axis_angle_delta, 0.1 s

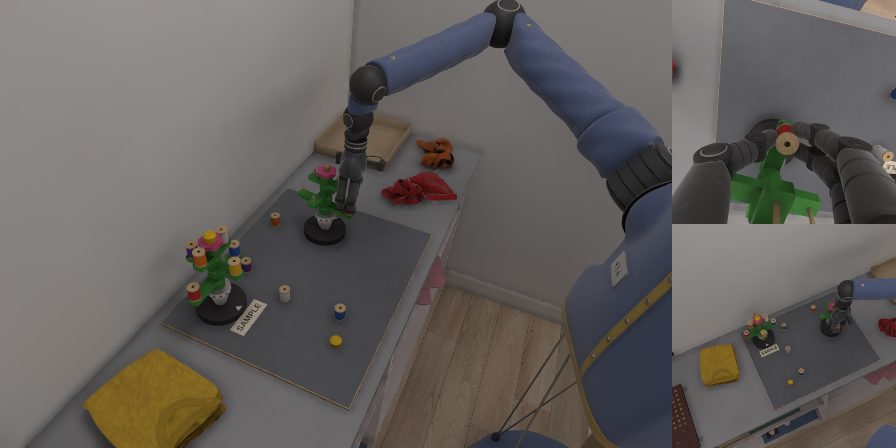R 705 -416 156, 1 5 -100, 14 99 5, 16, tips 0 -19 176, 15 19 178, -15 20 178. Base. Camera 594 651 987, 10 -75 -65, -98 -17 4

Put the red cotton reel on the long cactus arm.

position: 0.0 0.0 0.0; gripper: 0.1; thumb: 0.0 0.5 -0.2; index: 0.0 -0.4 -0.1; middle: 0.0 -0.5 -0.1
base: 0.0 0.0 0.0
